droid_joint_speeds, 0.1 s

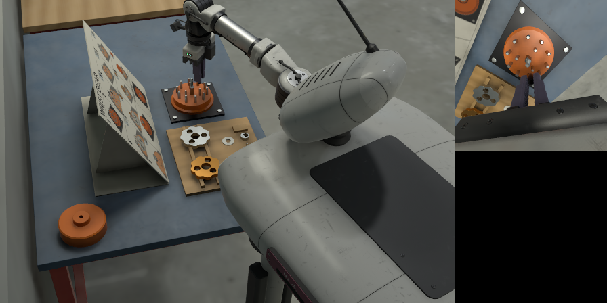R joints 40 103 -85 56 -81 101 -16, 877 -117 109, 0 1 -100, 56 -83 -1, 11. Torso joints 551. Base. Camera -440 595 1208, 62 -38 -68, -51 -86 2

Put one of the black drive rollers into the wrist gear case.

[0.01, -0.02, -0.01, 0.01, -0.01, -0.02, -0.01, 1.00, 0.000, 0.000, 0.000, 0.00]
